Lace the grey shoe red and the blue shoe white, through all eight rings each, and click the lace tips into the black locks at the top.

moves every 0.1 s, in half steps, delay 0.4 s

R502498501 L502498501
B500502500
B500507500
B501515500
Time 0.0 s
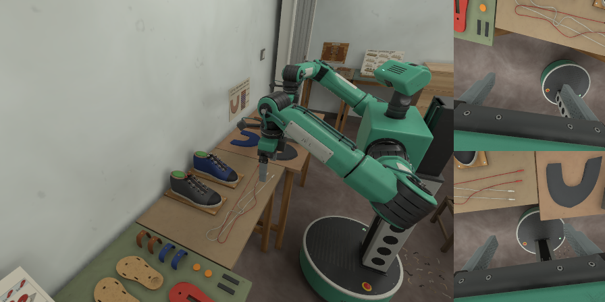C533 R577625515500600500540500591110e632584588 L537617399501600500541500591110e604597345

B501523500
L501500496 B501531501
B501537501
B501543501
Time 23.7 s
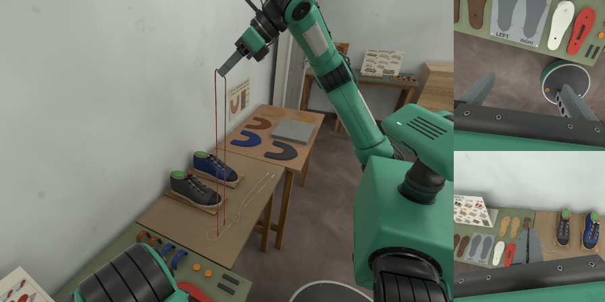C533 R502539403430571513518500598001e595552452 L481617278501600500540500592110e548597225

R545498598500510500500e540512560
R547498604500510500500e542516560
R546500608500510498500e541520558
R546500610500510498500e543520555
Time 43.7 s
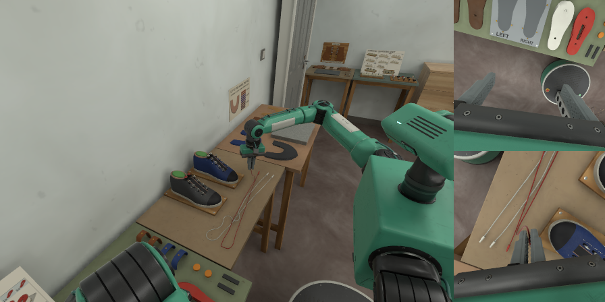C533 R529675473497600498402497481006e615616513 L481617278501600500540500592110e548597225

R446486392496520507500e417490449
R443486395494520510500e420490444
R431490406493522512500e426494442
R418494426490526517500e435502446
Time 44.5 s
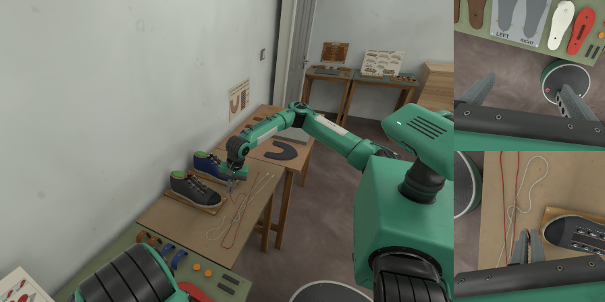C533 R501671428482598494402483514006e581611492 L481617278501600500540500592110e548597225

R453524561491514529500e521534526
R467524558492512525500e525532527
R479522549495510520500
R487518538496506517500
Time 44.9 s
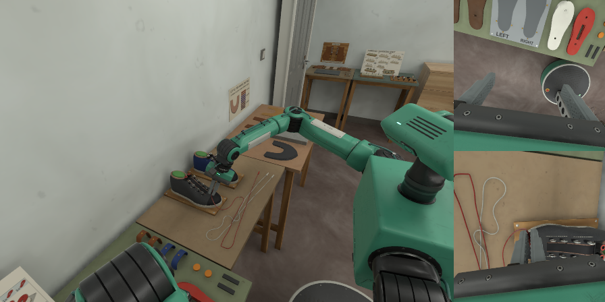C533 R483674435461592490412466532006e581617493 L481617278501600500540500592110e548597225

R493510522
R500502508
hold
R502498501500502500500
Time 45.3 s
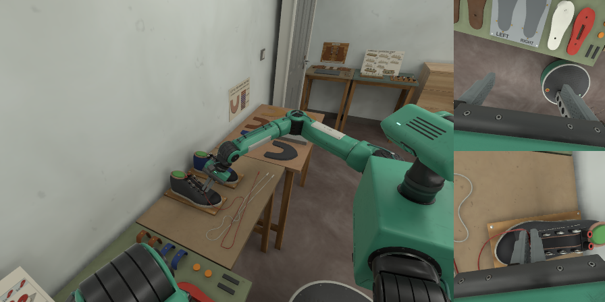C533 R477679445447584489420454540006e586623498 L481617278501600500540500592110e548597225

R502498501
hold
hold
hold
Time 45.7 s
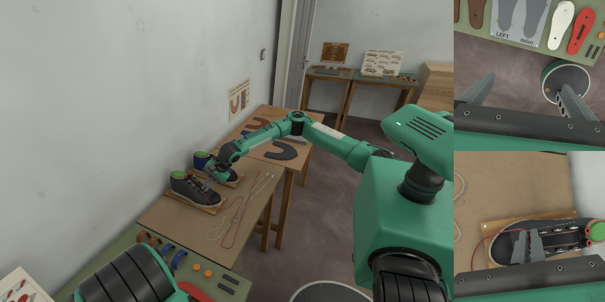C533 R477680446445583489421453540006e586623498 L481617278501600500540500592110e548597225

R504498501
R505498503
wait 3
R502500501
R500504502
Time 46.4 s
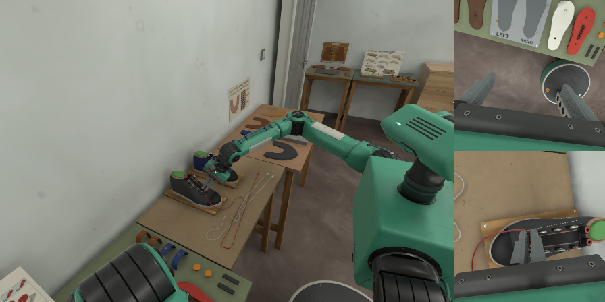C533 R477680446445583490421453540006e587623499 L481617278501600500540500592110e548597225

R499506504
R499506504498502500500
R499506504
R499506504
R499506504
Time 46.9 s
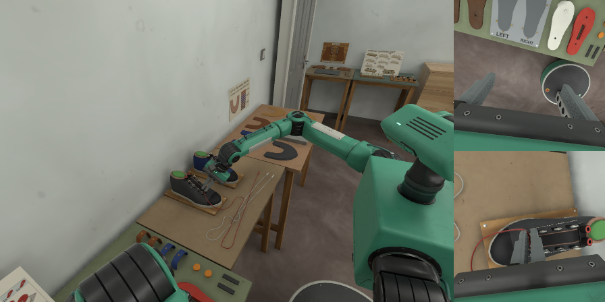C533 R477681446446583490421453540006e586624499 L481617278501600500540500592110e548597225

R499508504
R501508504498502500500
R501506504
R500504506
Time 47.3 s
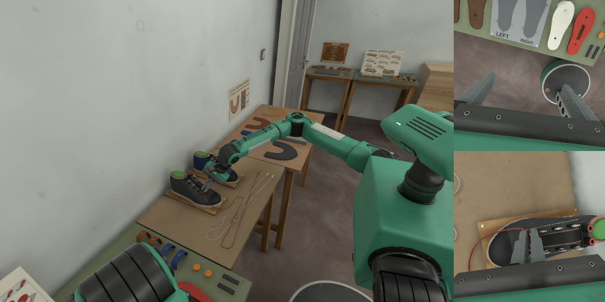C533 R476682447445583489422454541006e586625498 L481617278501600500540500592110e548597225

R500506506
R501506506
R504504507
R505502511
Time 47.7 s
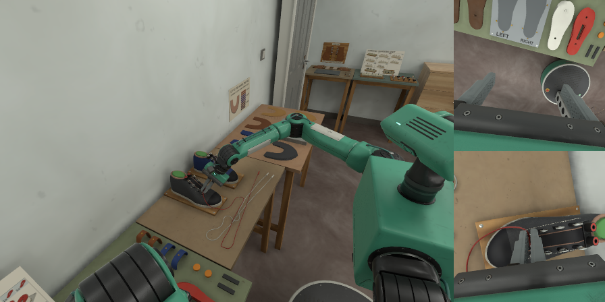C533 R475684448445583489422454542006e586626499 L481617278501600500540500592110e548597225

R505502511
R504502509
R504502507
R504500507
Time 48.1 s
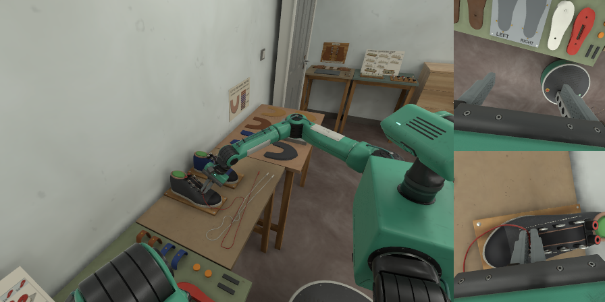C533 R475686449445583489422454542006e587627499 L481617278501600500540500592110e548597225

R504500509
R504500507
R506498507
R505496505
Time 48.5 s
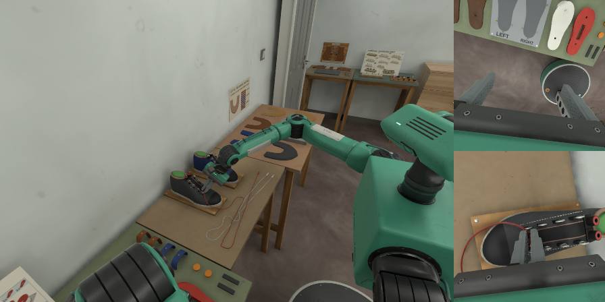C533 R476686451445583489422454542006e588628500 L481617278501600500540500592110e548597225

R505496505
R505496505
R506498507
R504502507505504497500
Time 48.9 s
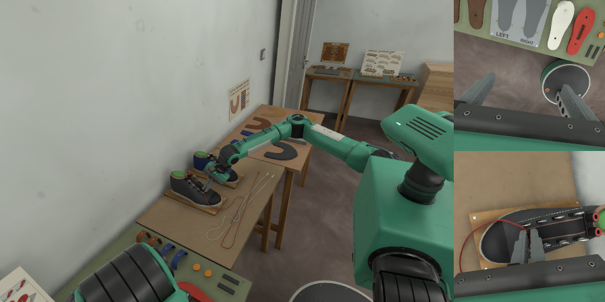C533 R476687452445583489422454542006e588628500 L481617278501600500540500592110e548597225

R504504507515510492500
R501504504522514488500e464468470
R501504504525516485500
R501502506526516487500
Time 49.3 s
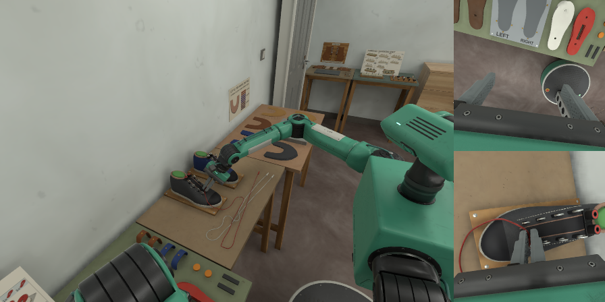C533 R477687454446584491422454543006e589628500 L481617278501600500540500592110e548597225

R503502505524514488500
R503500505518510491500
R503500503
R502498501502502500500
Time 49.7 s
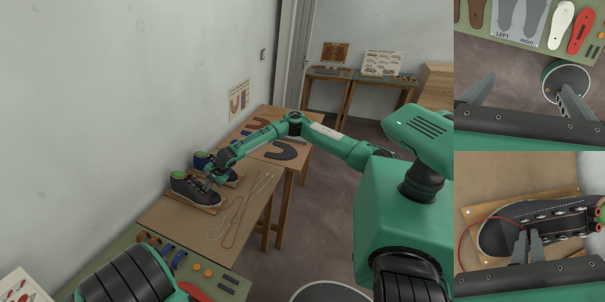C533 R477688454454588511423454543006e581621494 L481617278501600500540500592110e548597225

hold
hold
R502498501500500500510
R502498501500500500508
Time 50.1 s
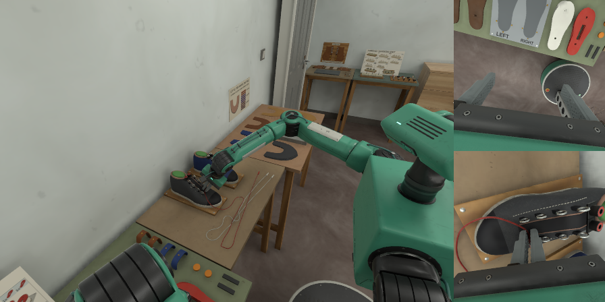C533 R477688455458588521423453543006e578620490 L481617278501600500540500592110e548597225

hold
R502498501
R506494499500498500500
R509484496502496500500
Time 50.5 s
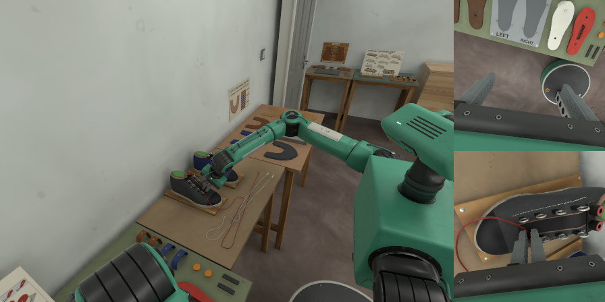C533 R477688455459588521423453543014e577620490 L481617278501600500540500592110e548597225

R515478500502494500500
R519482512
R520490522500498500500
R517496525
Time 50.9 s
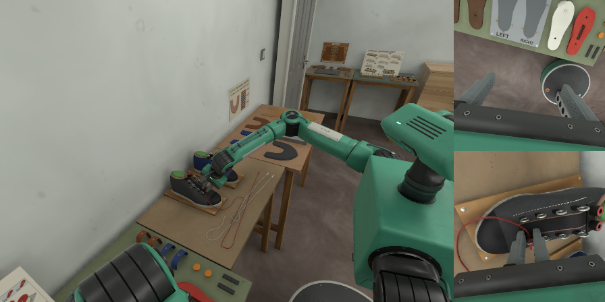C533 R477687455458588521422453542014e578619491 L481617278501600500540500592110e548597225

R511498520
hold
hold
hold
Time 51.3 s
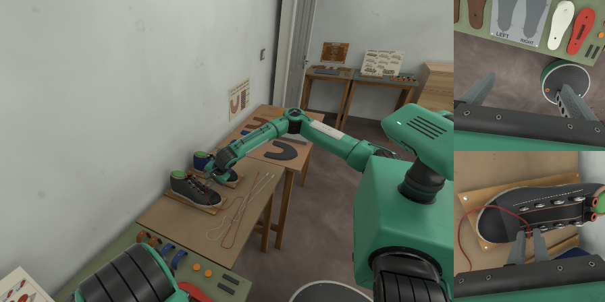C533 R481685458458588521421453540014e582618494 L481617278501600500540500592110e548597225

R503504503489496507500
R501510506477492514500
R502514510469490516500
R502512508469490516500e541534533
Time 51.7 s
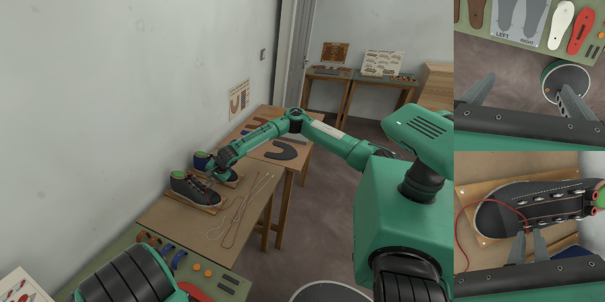C533 R481685459458588521421453540014e583618495 L481617278501600500540500592110e548597225

R497514503479494514500
R491516498489496507500
R493510498497498503500
hold
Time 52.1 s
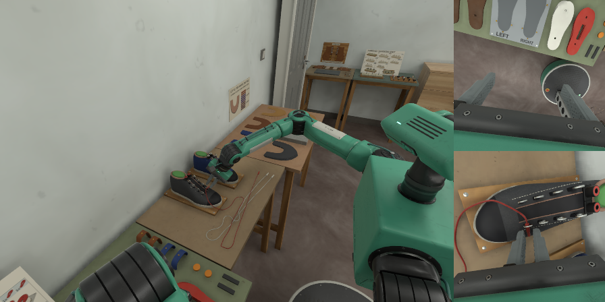C533 R481688461448586500423454544014e591625502 L481617278501600500540500592110e548597225

R502500501
hold
R502500501500500500487
hold
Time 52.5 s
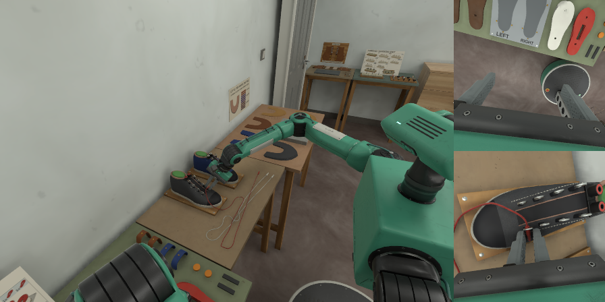C533 R480690460446584495424453545013e592627503 L481617278501600500540500592110e548597225

hold
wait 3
R499500504
R504500516
R511500528502500500500
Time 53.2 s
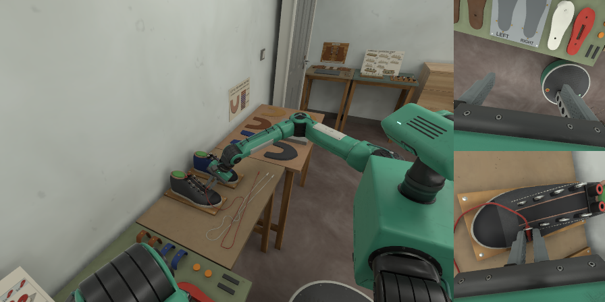C533 R480690460446584495424453545007e592627503 L481617278501600500540500592110e548597225

R525498535505502488500
R538490538513504476500
R555488540519506462500
R568492541519506454500e486460487
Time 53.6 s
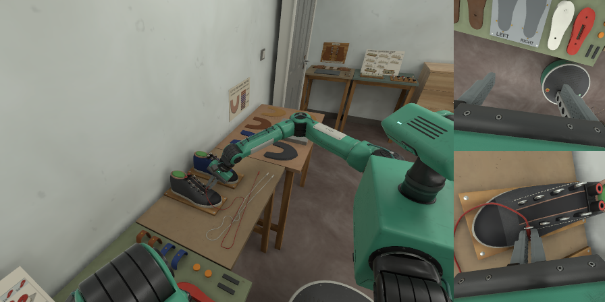C533 R481690462446584495424454545006e594628504 L481617278501600500540500592110e548597225

R584504541512504458500e506472500
R596516538500502467500e529492517
R604524536493502473500
R606528535490500476500
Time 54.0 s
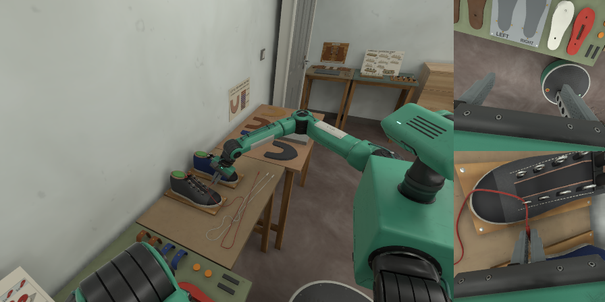C533 R490689470465593506417466543006e593621503 L481617278501600500540500592110e548597225

R600530537488500478500
R592528539489500482500
R574526549493500487500e553510522
R558524560498500492500
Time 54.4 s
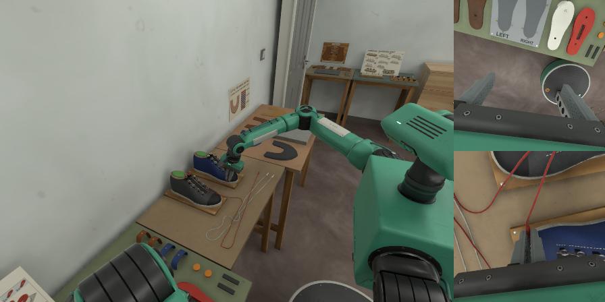C533 R510693478488599506412486545006e604621509 L481617278501600500540500592110e548597225

R542520562
R530520552
R511516520
R495514487500500500500
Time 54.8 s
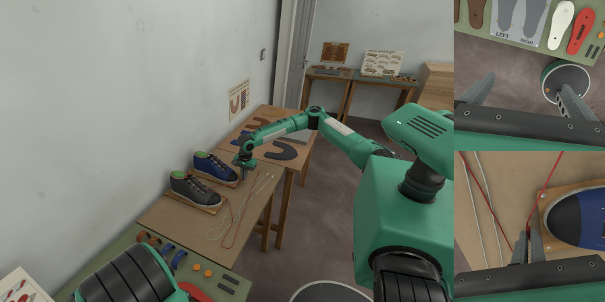C533 R528699488499600500411500545006e616624514 L481617278501600500540500592110e548597225

R488512476
R491512482
R497508488
R501502496
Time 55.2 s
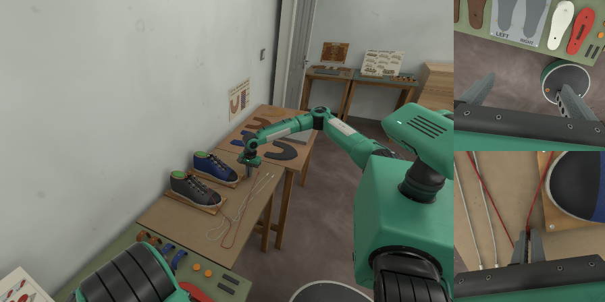C533 R532703496500600500411500545006e619626515 L481617278501600500540500592110e548597225

hold
hold
R502498500500500500510
hold
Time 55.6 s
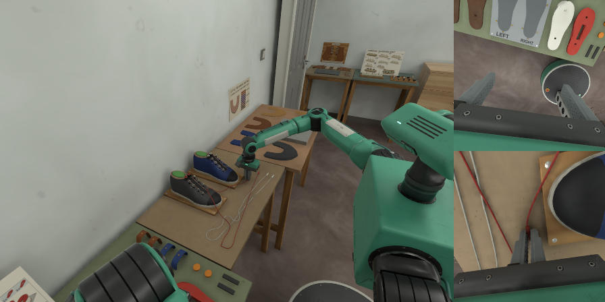C533 R530705492500600500411500545006e617627515 L481617278501600500540500592110e548597225

hold
hold
hold
R499496496
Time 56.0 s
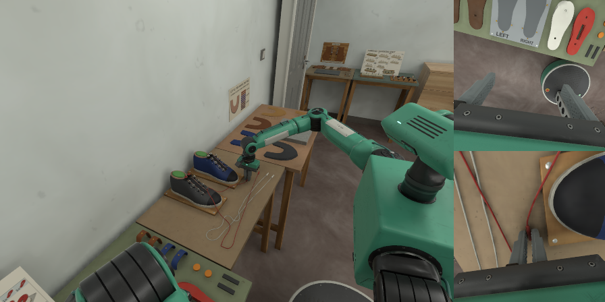C533 R530705492500600500411500545016e617627515 L481617278501600500540500592110e548597225

R495494489
R491494482
R490496478e480494493
R493502481e480496493
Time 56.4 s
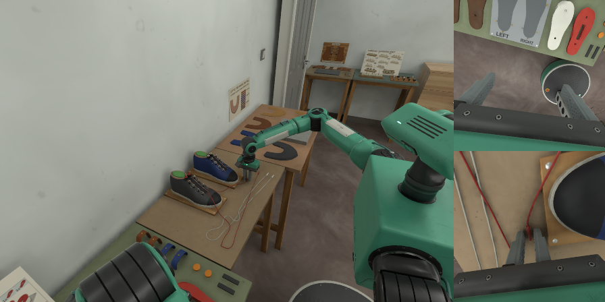C533 R530705492500600500411501545016e617627515 L481617278501600500540500592110e548597225

R497504488
R501504496
hold
hold
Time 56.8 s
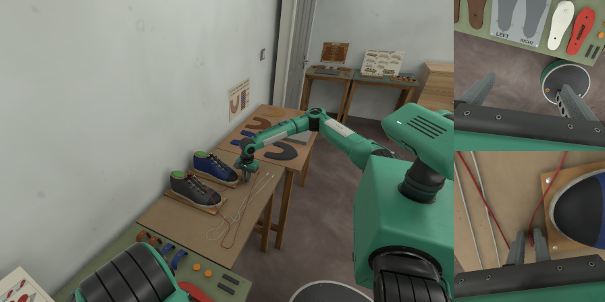C533 R528705488500600500411500545016e614626514 L481617278501600500540500592110e548597225

hold
hold
hold
hold
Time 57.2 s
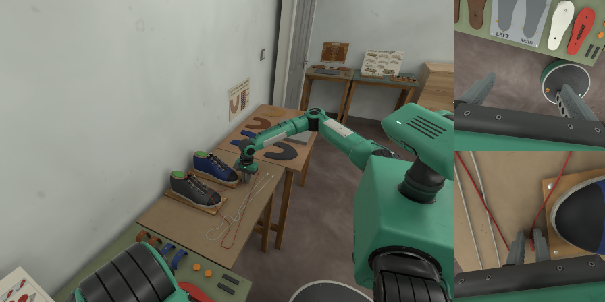C533 R528705487500600500411500545016e613626514 L481617278501600500540500592110e548597225

hold
hold
hold
hold
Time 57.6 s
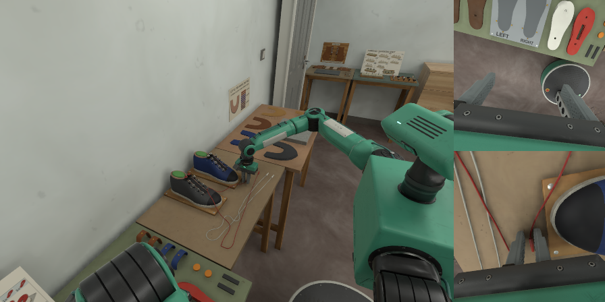C533 R528705487500600500411500545016e613626514 L481617278501600500540500592110e548597225

hold
hold
hold
hold
